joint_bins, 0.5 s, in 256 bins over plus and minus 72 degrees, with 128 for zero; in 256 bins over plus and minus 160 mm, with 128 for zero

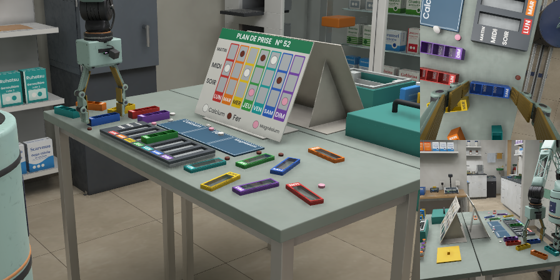R joints -45 59 85 0 36 132, 663 629 30, 0 0 -100, -100 -4 0, 118. Torso joints 262. Base. Camera -242 -1112 546, 58 76 -30, 79 -61 -1

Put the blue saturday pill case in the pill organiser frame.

128 127 128 128 129 128 140 128 128 128 128
